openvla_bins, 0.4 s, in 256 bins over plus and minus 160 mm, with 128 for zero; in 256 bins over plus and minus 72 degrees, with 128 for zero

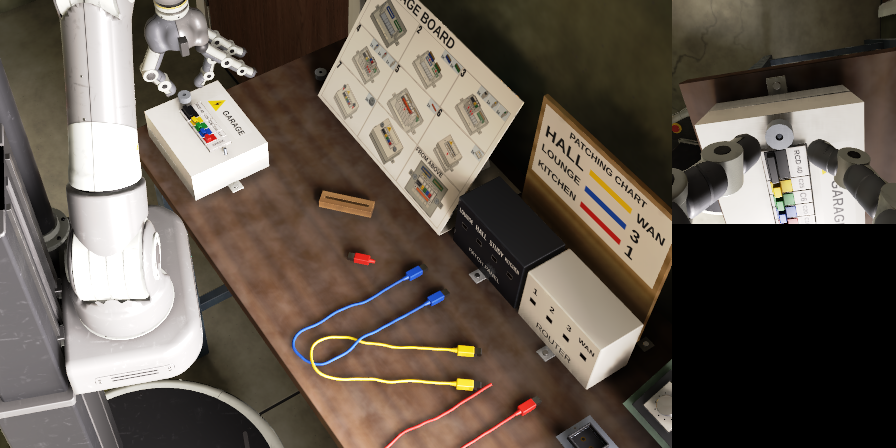R -288 -271 1990, 0 62 79, 93 -29 22, 35, tips 0 -30 176, 30 122 159, 0 28 178, -30 123 159. Camera 1521, 0 -62 -79

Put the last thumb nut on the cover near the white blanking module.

184 102 143 125 118 113 86 128 127 128 128 128 128 128 129 128 128 128 128
